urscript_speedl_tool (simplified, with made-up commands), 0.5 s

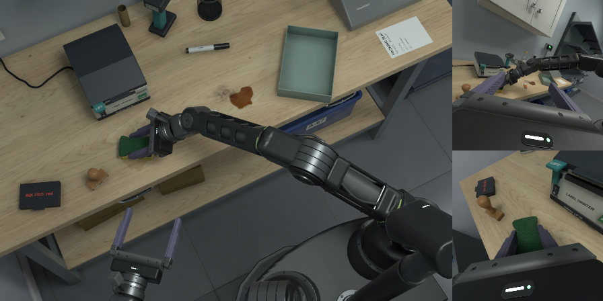R -267 1551 633, -72 69 0, 1 0 100, 50. L -177 1350 365, 24 7 97, 97 -9 -23, 110. Camera 1577, 0 93 37, 100 0 0

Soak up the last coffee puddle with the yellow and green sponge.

right: speedl(in_tool([-0.021, 0.067, -0.136, -0.24, 0.00, 0.24]), a=5)
right: rq_move(141)
left: speedl(in_tool([0.000, 0.000, 0.000, 0.00, 0.00, 0.00]), a=5)
left: rq_move(0)
